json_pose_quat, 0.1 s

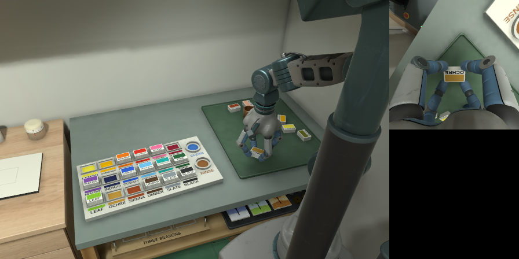R 398 -72 69, 0 -1 -100, 99 -15 0, 42, tips 0 -30 157, 31 0 156, 0 31 157, -32 0 157. Base. Camera -250 427 774, 72 -31 -62, -39 -92 0
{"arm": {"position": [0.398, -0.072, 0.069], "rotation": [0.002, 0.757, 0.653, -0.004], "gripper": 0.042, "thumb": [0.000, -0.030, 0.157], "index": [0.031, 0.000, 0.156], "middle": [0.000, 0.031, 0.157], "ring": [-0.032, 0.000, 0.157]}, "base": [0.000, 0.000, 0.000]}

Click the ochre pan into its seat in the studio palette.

{"arm": {"position": [0.405, -0.006, 0.069], "rotation": [0.002, 0.716, 0.698, -0.004], "gripper": 0.027, "thumb": [0.000, -0.018, 0.152], "index": [0.014, 0.000, 0.150], "middle": [0.000, 0.013, 0.150], "ring": [-0.013, 0.000, 0.150]}}
